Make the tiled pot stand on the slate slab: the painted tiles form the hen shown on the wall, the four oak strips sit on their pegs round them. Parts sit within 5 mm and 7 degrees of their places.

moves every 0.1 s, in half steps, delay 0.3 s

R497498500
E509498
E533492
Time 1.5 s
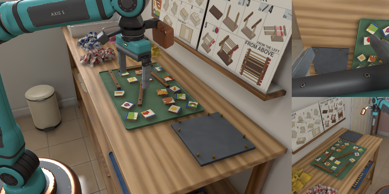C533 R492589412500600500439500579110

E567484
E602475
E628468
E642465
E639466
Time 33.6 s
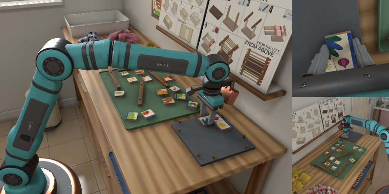C533 R563655445500600500464500593048

hold
hold
R497496501500500500500
hold
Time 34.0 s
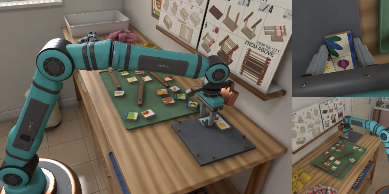C533 R563656446500600500464500593052

hold
hold
R496480499
R495464502
R492460516
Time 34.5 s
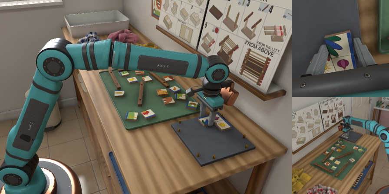C533 R563656446500600500464500593052

R483470538500500500504
R468484582
R453492621
R442496649
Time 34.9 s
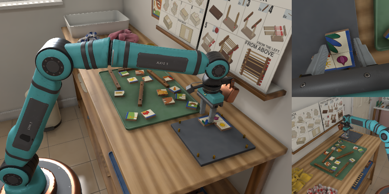C533 R562652447500600500464500593052

R436496659
R434496663
R434498663
R436498664
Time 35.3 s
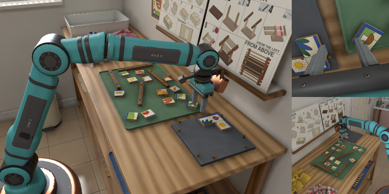C533 R556651465500600500464500593056

R436496664
R436496664
R436496664
R436498664
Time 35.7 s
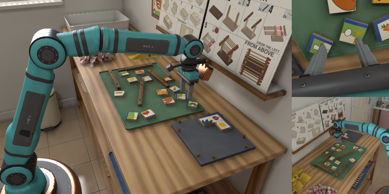C533 R546651491500600499464501593056

R437498660
R441498645
R451498620
R464502587
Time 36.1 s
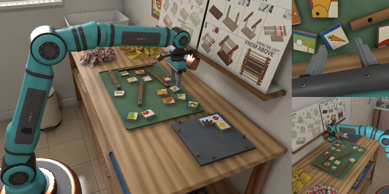C533 R535651520500600499464501593056

R475506559
R486506531
hold
hold
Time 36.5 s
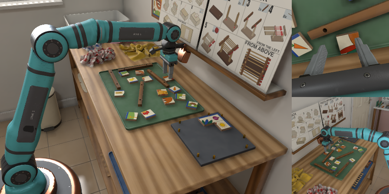C533 R529651535500600499464501593056

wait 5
R499498497
hold
hold
hold
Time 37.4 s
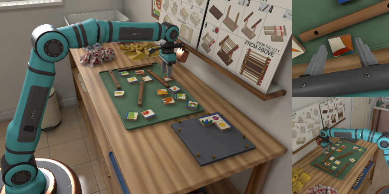C533 R528652538500600500464500593056

hold
R498514499
R498528499500498500500
R500538500
R500534500
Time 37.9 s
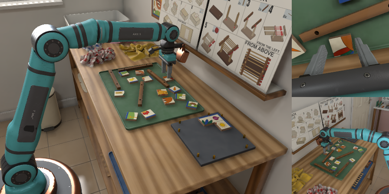C533 R528652538500600500464500593056

R498522499
hold
hold
R498498499500500500490
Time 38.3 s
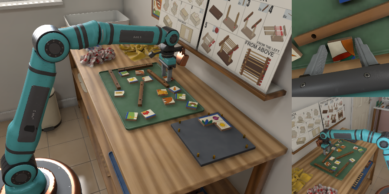C533 R528658538500600500463500593056

hold
hold
hold
R498494499
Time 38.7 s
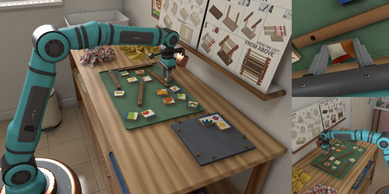C533 R528659538500600500463500593048

R498472499
R499450497
R503446482501494498500
R512456460501484498500
R526474415500466500500
R541486376500448500500
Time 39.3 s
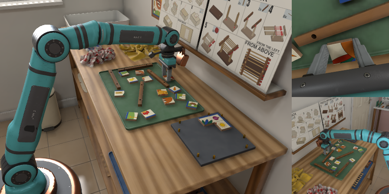C533 R528656538500600500463500593048

R550494346500438500500
R553496334500432500500
R554496330500432500500
R554498330498430499500
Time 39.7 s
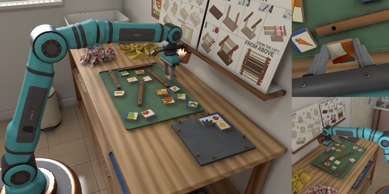C533 R532651528500600500450500586048

R556498330499430499500
R554498330499430498500
R554496332498430501500
R553494331498430501500
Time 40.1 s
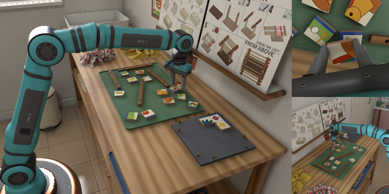C533 R542651498500600500419500558048

R554482332498430501500
R555468330499430498500
R554462331500430498500
R553466335500432498500
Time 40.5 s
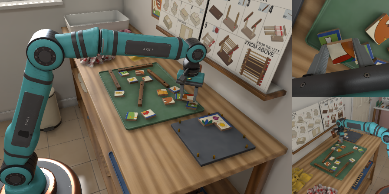C533 R549651474500600500404500528048

R547490352498440500500
R539514375498448500500
R527530410498462500500
R518536441498474499500
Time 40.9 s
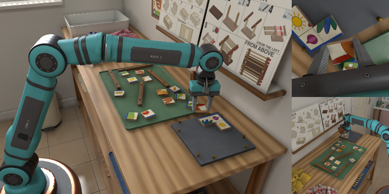C533 R558647448500600501401500490048

R508526469
R501514485
hold
R498498499
